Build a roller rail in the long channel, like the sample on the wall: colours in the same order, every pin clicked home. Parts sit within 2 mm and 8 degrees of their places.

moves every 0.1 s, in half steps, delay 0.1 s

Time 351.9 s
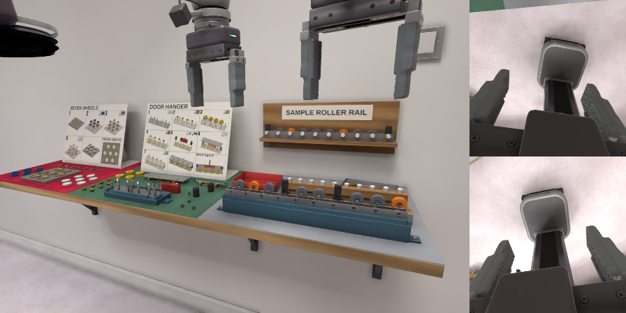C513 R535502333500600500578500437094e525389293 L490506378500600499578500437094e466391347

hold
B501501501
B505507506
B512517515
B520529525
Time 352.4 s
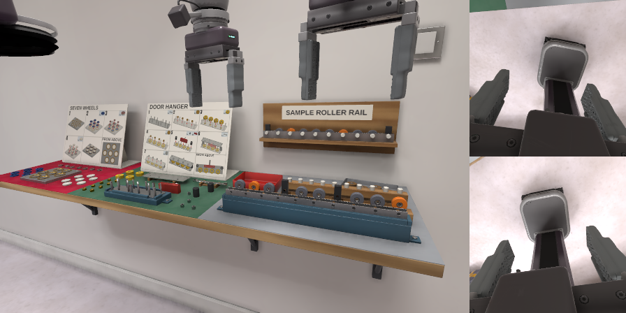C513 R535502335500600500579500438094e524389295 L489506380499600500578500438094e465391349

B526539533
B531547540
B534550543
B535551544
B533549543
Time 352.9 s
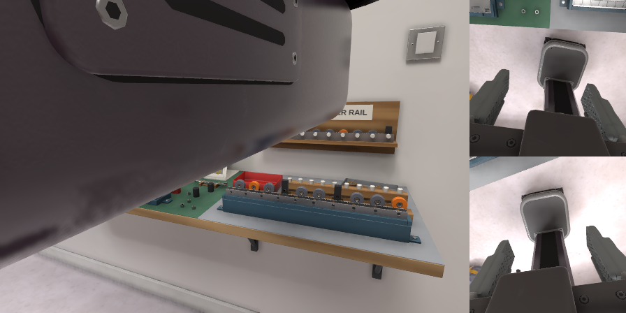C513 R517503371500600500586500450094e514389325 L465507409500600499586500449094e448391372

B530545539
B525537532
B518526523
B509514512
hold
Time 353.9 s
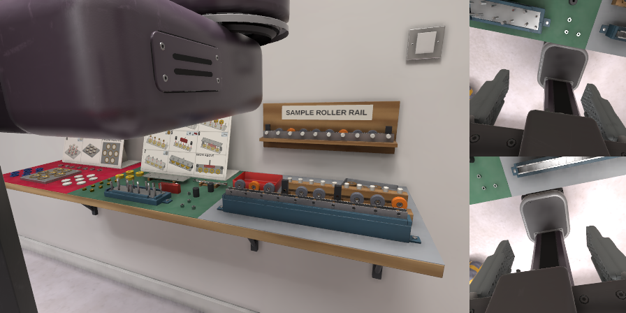C513 R498502398500600500592500460094e498389357 L443506429500600499592500460094e427391394

hold
hold
hold
hold
R505506504500494500488 L497498500
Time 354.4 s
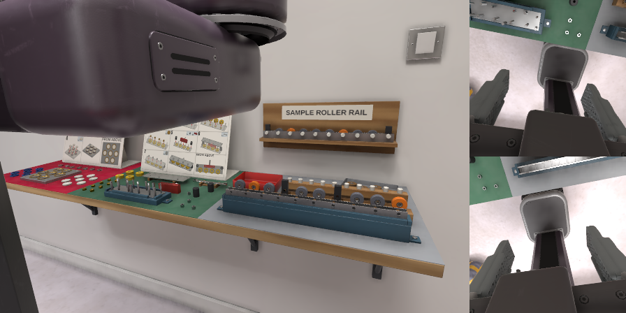C513 R498502398500600500592500460094e498389357 L443506430500600499592500460094e427391394

R511516509500486500477 L493498499
R523530516500476500500 L490500497
R534544525500464500488 L485500496
R547562537500448500500 L480498496
R558576546503434500488 L474498494
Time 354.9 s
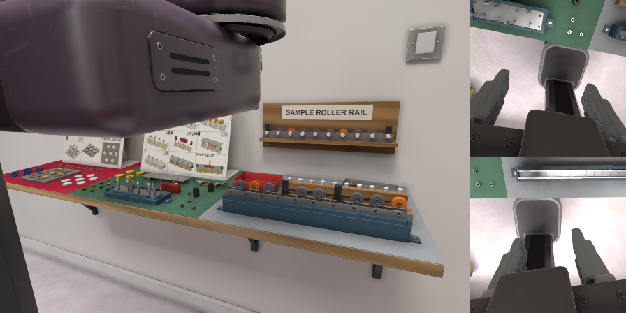C513 R503510403500600499598500481059e501394364 L440506430500600499592500460094e426391394

R564588551503420500500 L468498494
R567594554503408500489 L463498495
R569596552501404498500 L461498494
R567596551504408498488 L461500494
R563594550504420498500 L464498493
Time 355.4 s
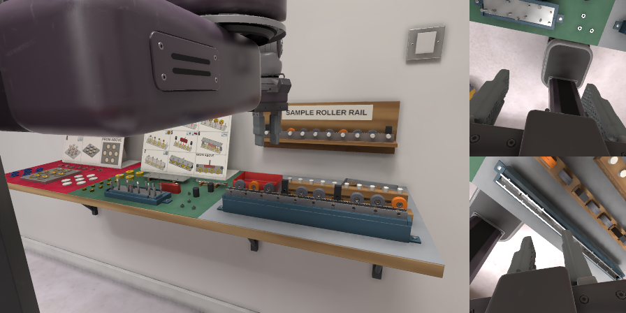C513 R520535417499600498583502556024e512414383 L431506429500600499592499460094e421390393

R557590545504432498500 L470498493
R546578536504446498500 L475498495
R534562525504458498500 L481500497
R520544514503474497500 L487498497
R510528506501486498500 L493498496
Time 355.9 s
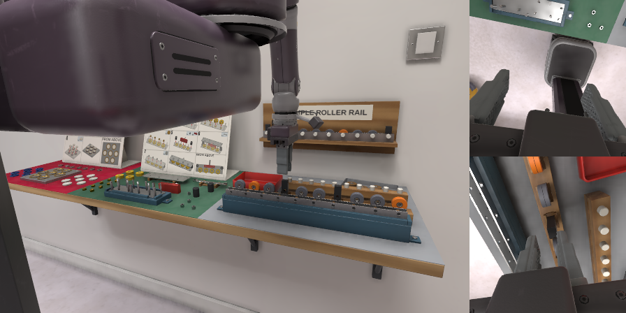C513 R532556427499600499544501590024e522438392 L424506428500600499592499460094e417389392

R503510503 L495498496
hold
hold
hold
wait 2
R500498497 L500498497
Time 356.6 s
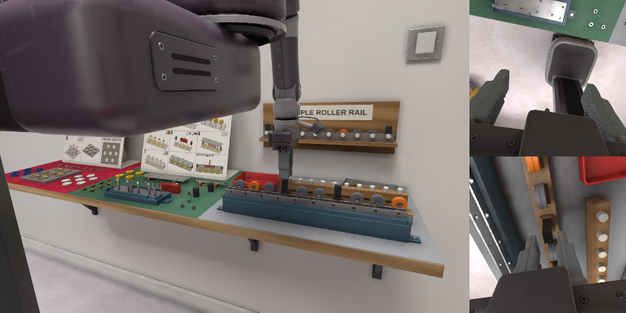C513 R533559428500600500541500591024e522442393 L423506428500600499592500460094e417389392

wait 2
R498510499501498498500 L500498497
R498522499
R497526497 L500498497
R498522499
R498512499
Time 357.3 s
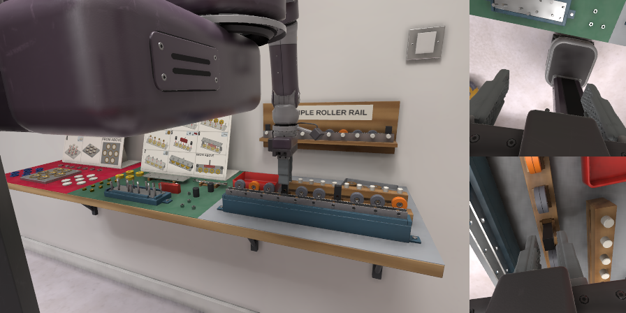C513 R533563428500600500540500592024e522445394 L423506428500600499592500460094e417389392

R500504497
hold
R501500498500500500476
hold
hold
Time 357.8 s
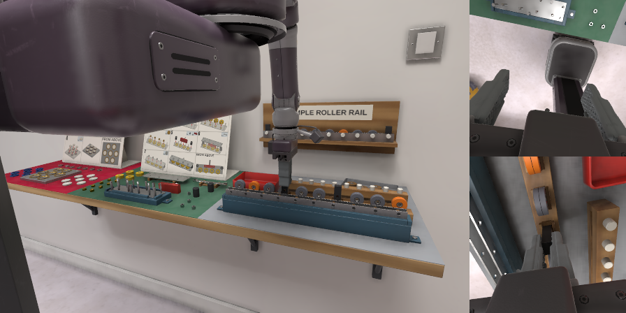C513 R533564428500600500540500592012e522447394 L423506428500600499592500460094e417389392

R498498499
hold
R500490497
R500478497
R497458497
R490440497
R464432493496500499500
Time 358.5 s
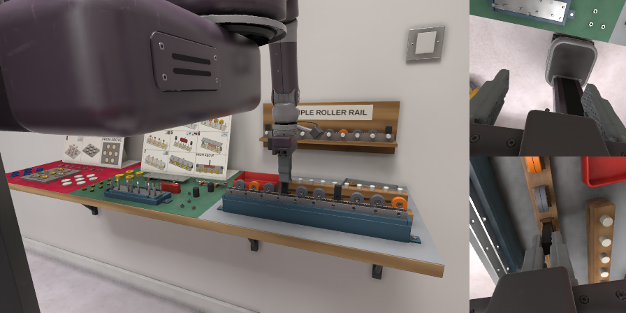C513 R532560428501600500540499592012e522443393 L424506428500600499592500460094e417389392

R437436489491498498500
R412454487484498497500
R397476487480498496500
R392496486478500495500
R398512485477500494500
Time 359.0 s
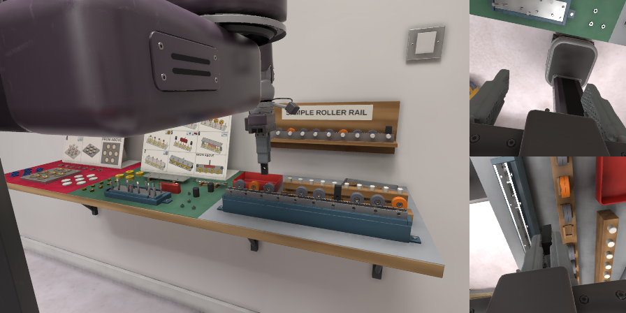C513 R518547426503600493539505592012e508431393 L423506427500600499592500460094e417389392

R414524488480498496500
R435530490484498497500
R462528492490500499500
R483522496
hold
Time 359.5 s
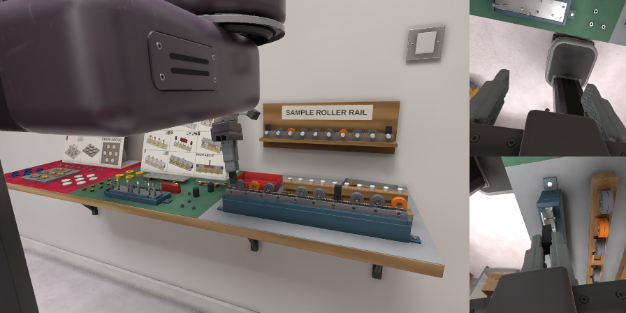C513 R496552423509597476539519590012e494440397 L423506428500600499592500460094e417389392

R500502497500500500500
hold
hold
R500502500
R502506501
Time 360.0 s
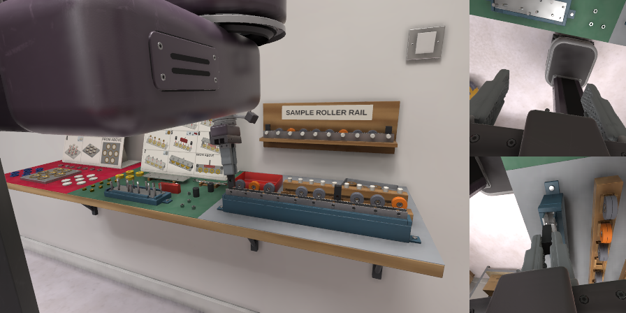C513 R494554423508596475539520590012e493442397 L423506428500600499592500460094e417389392

R504506501
R504506501
R501506498504500498500
R499508494511500496500
R498510493516500493500
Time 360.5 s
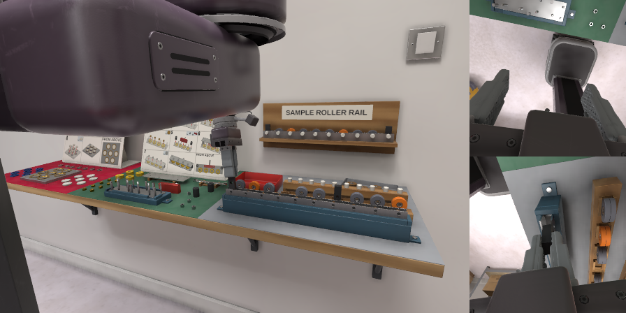C513 R495556424509597475539520590012e493444398 L423506428500600499592500460094e417389392

R498512493519500490500
R498514493519500490500
R498516493518500491500
R499512494511500496500
R498506496
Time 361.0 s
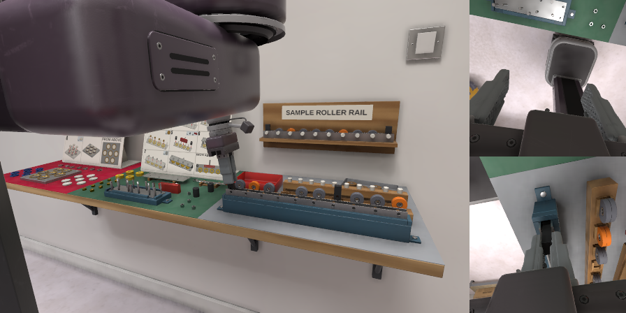C513 R494560422516598491540502592012e489442396 L423506428500600499592499460094e417389392

R498502499502500504500
R498500499503500505500
R500500497507500514500
R504502495510500522500
R507502495509500520500
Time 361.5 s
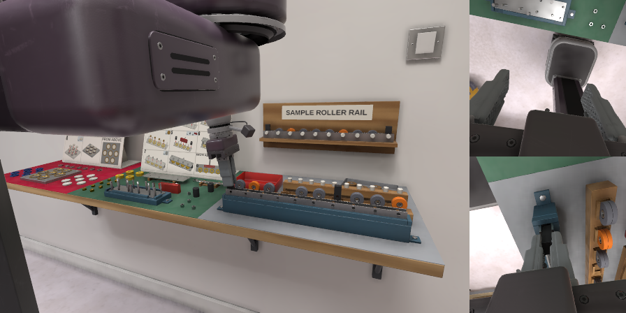C513 R494561422511599495540500592012e491441395 L423506428500600499591500460094e417389392

R507502495505500512500
hold
hold
R503500497500500500500
hold
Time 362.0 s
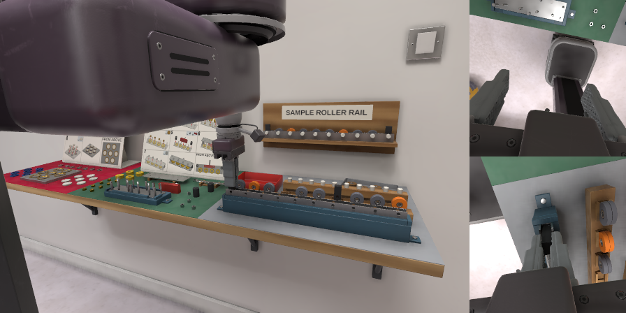C513 R495561422501600500540500592012e496439395 L423506428500600499592499460094e417389392

hold
R500502497500500500512
hold
R500500497
hold
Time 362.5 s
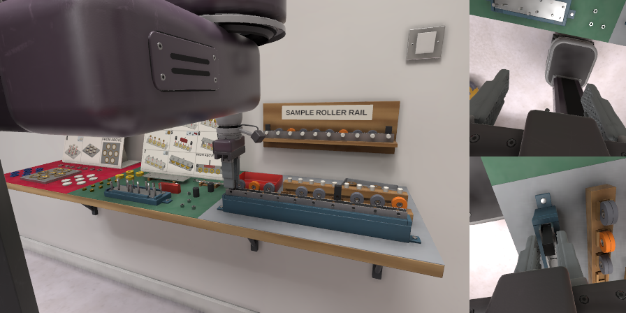C513 R495562422500600500540500592024e496440395 L423506428500600499592500460094e417389392

hold
R500490497
R501482498
R503466503
R505456512
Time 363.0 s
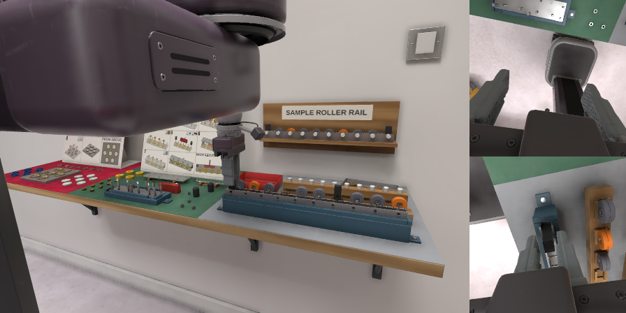C513 R495560422500600500540500592024e496438395 L423506428500600499592500460094e417389392

R512458539
R519472565
R521502575
R522530570
R517544551
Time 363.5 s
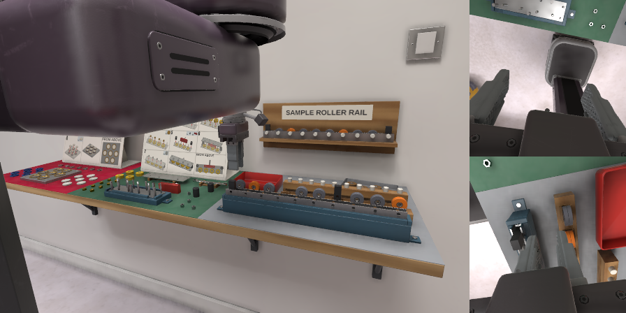C513 R498554436500600499540500592024e499437396 L423506428500600499592500460094e417389392

R510544529
R504534511
R502522504
R500510500
hold
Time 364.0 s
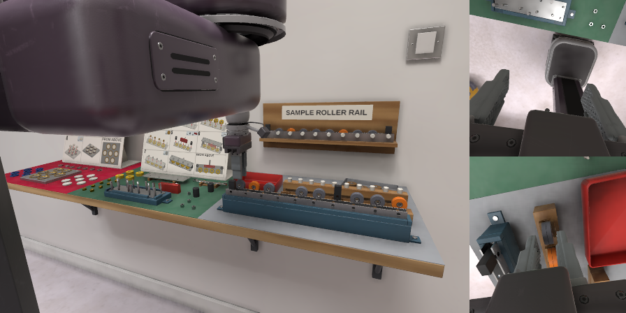C513 R500563442500600500540500592024e500451399 L423506428500600499592500460094e417389392

hold
hold
R501506498
R501512498
R501514498
R501510498
